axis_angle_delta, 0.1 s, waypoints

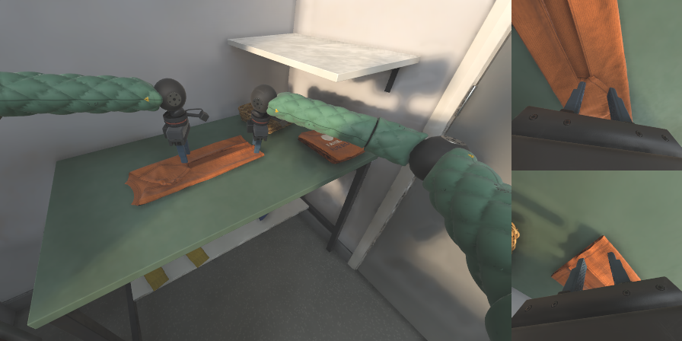R 865 41 44, 15 13 -98, -97 -17 -17, 41. L 736 279 81, -1 -1 -100, -99 -14 1, 41. Base. Head 3 39. Camera 149 7 510, 77 4 -64, 5 -100 0

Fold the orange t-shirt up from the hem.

right position: -0.3 -0.2 0.0; rotation: 0.31 -0.18 -0.93 3.9; gripper: 4.0
left position: 1.8 -0.3 0.1; rotation: 0.00 -0.12 -0.99 4.4
base: 0.0 0.0 0.0
